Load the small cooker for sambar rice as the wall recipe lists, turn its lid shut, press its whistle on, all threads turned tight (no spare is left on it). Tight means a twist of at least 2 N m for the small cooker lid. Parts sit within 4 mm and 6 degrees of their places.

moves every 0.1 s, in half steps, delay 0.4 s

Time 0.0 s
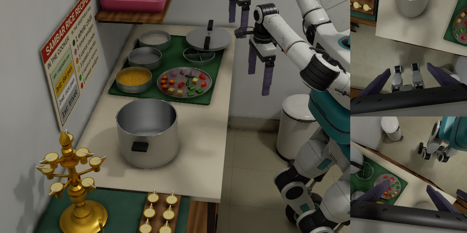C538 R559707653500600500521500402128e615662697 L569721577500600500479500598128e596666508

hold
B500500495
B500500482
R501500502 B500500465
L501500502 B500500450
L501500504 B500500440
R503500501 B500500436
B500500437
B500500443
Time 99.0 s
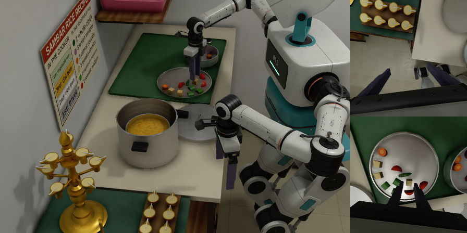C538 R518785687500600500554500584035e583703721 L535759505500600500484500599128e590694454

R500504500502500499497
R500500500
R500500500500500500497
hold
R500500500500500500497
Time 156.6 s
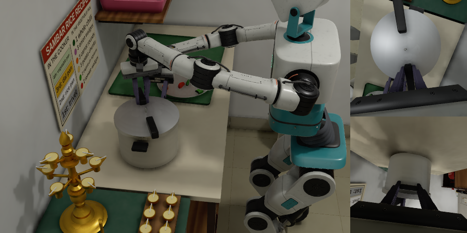C538 R472764605486534407599500485056e555729681 L464750592500600499403500476026e520688543

L526496496499538498500
L528496495499538498500
L527496493499536498500
L525496494499532498500
L521496493499526498500
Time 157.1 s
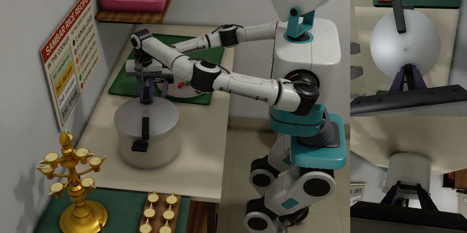C538 R472764605486534407599500485056e555729681 L468750593500600499400500501026e519687538

L522496495499520496500e503492484
L524496496499518496500e504492486
L527496498499520496500e504496486
L527498498499520496500e504498486
L527498498499520496500
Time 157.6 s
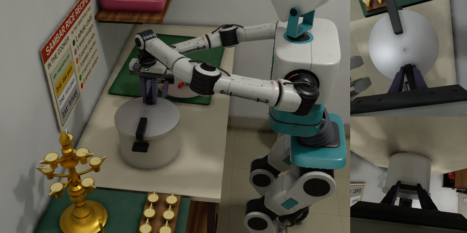C538 R473764605486534407599500485056e555729682 L471750592499600500403499525029e519687534

hold
hold
L524498503499514496500
hold
hold
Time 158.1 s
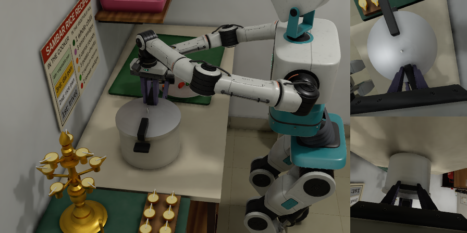C538 R473764604487534407599500486056e555729682 L472750591499600500405499531031e520686533

R495498504 L513496502499486496500
R498498501500502500524 L504498501501462497515
R499496498 L502498499502470499500
hold
L501498497500500500500
R500500500 L502500499
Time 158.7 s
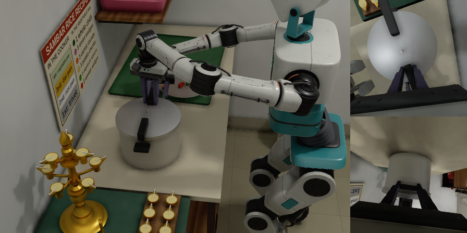C538 R473764604487534407599499486056e555729682 L472750591500600499404500527030e520686533

hold
hold
hold
hold
hold
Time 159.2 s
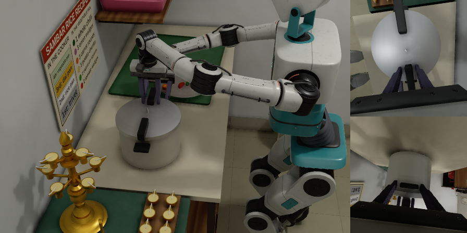C538 R473763604486533407599500485080e555729682 L472750591500600500401500513046e520686533

hold
hold
R500502500
hold
R500502500 L500502500
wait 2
R504486532 L504468494
